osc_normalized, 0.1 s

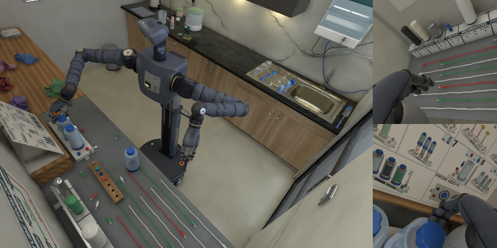R 557 -371 1061, 1 0 -100, 86 -51 0, 41, tips 7 19 124, 25 73 125, 7 75 125, -10 43 56, -22 41 51. L 360 429 1211, 0 0 -100, -94 -34 0, 96, tips 15 12 123, 21 -106 124, 4 -106 125, -13 -107 122, -28 -104 102. Base. Camera 915 701 2079, -60 -31 -74, -56 82 11

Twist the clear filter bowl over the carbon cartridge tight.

[-0.001, 0.002, 0.033, 0.000, 0.000, 0.000, 0.06, 0.002, -0.009, 0.000, 0.001, 0.013, 0.001, 0.000, 0.010, 0.001, 0.000, 0.000, 0.000, 0.000, 0.000, 0.000, 0.000, 0.000, 0.000, 0.000, 0.000, 0.000, -1.00, 0.000, 0.000, 0.000, 0.000, 0.000, 0.000, 0.000, 0.000, 0.000, 0.000, 0.000, 0.000, 0.000, 0.000, 0.000, 0.000, 0.000, 0.000]
